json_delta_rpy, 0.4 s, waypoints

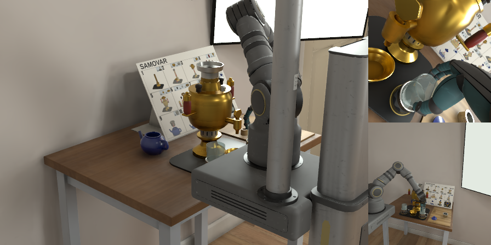R 334 -309 96, 0 0 -100, 100 1 0, 51, tips 13 8 104, 20 71 105, 5 71 105. Base. Camera -633 1056 730, 65 -68 -35, -73 -69 -1

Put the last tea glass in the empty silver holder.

{"arm": {"position": {"x": -0.3, "y": 0.5, "z": -3.8}, "rotation": {"roll": -0.1, "pitch": 0.0, "yaw": 0.0}, "grip": 0.69, "thumb": {"thumb_x": -0.2, "thumb_y": -3.0, "thumb_z": 0.1}, "index": {"index_x": 0.0, "index_y": 2.7, "index_z": 0.0}, "middle": {"middle_x": 0.1, "middle_y": 2.7, "middle_z": 0.0}}, "base": {"forward": 0.0, "left": -0.1, "turn_left": 0.0}}
